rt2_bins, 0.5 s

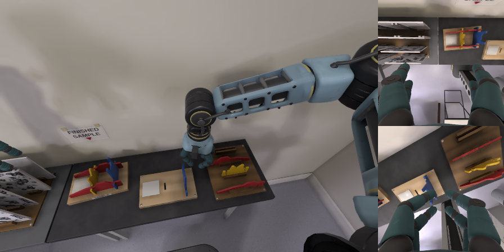R 382 -84 182, 0 -1 -100, -40 -91 1, 17, tips 19 -17 131, 19 16 131, -19 16 131, -19 -16 131. L 381 424 316, 0 0 -100, 0 -100 0, 112, tips 19 66 131, 19 -66 131, -19 -66 131, -19 66 131. Base. Head -10 48. Camera 131 -12 631, 66 -12 -74, -17 -99 0

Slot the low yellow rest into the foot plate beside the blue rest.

0 129 81 125 130 127 56 217 128 128 128 128 128 128 128 128 128 128 128 128 128 128 128 128 128 128 0 128 128 128 128 128 128 128 128 128 128 128 128 128 128 128 128 128
